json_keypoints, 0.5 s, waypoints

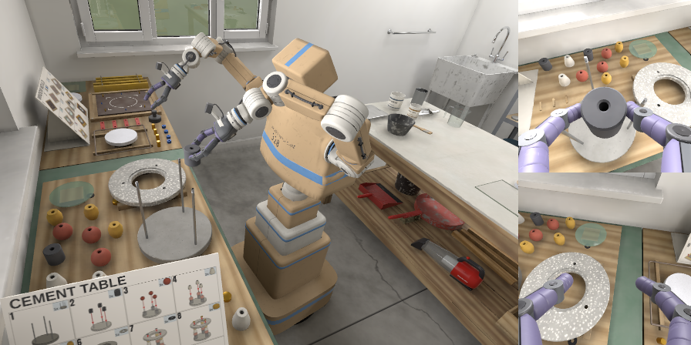R 510 -381 1107, 77 1 -64, 1 -100 0, 70, tips 0 -44 146, 0 43 146. L 515 65 1132, 71 -30 -64, -39 -92 0, 41, tips 0 28 146, 0 -29 146. Base. Camera 805 804 1634, -48 -66 -59, -84 54 8
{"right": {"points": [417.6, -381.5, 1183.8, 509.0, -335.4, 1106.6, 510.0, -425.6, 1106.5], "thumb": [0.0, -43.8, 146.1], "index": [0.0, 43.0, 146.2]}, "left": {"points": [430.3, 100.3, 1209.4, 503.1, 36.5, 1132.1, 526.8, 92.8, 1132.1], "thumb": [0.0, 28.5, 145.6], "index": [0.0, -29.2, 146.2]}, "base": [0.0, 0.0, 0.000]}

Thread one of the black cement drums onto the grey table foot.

{"right": {"points": [417.7, -381.9, 1183.6, 509.1, -335.8, 1106.5, 510.0, -425.9, 1106.4], "index": [0.0, 43.3, 146.2]}, "left": {"points": [440.0, 20.1, 1200.5, 515.6, -36.8, 1123.3, 533.6, 5.8, 1123.3], "thumb": [0.0, 6.8, 138.3], "index": [0.0, 3.9, 134.1]}}
